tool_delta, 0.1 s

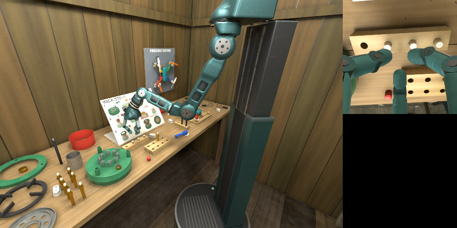R -218 470 809, 1 100 1, 96 -1 28, 24, tips 0 -20 152, 17 10 152, -17 10 152. Base. Camera 1352, 0 40 92, 100 -1 0

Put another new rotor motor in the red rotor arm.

R489485523501500495499t500500500i500500500m500501500 B500500500
